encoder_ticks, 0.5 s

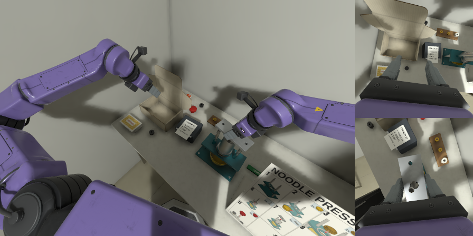R joints 137 40 50 121 97 59 -5, 453 -89 256, 21 26 -94, 82 -57 3, 57. L joints 112 79 85 122 66 88 -4, 500 276 323, 46 -20 -87, -39 -92 0, 64. Torso joints 745. Base. Camera 121 25 694, 58 20 -79, 33 -94 0
3606,2503,2619,3430,3150,2718,1989,57,3318,2943,3019,3435,2799,3044,2006,64,745,0,0,2048

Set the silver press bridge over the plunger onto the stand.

3599,2513,2630,3419,3170,2734,1907,46,3318,2943,3019,3435,2799,3045,2006,64,745,0,0,2048
